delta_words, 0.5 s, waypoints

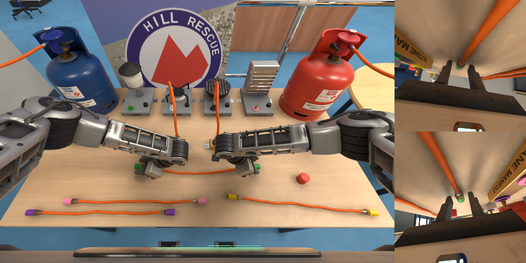R 210 563 247, 62 78 6, -9 0 100, 37. L -209 563 247, -73 68 8, -12 -1 -99, 38. Base. Head 0 54. Camera 1323, 0 81 58, 100 0 0

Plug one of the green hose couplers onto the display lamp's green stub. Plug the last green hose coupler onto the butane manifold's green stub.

R down 4 close 37 L right 1 down 5 tipaway 0 close 38 B500500500
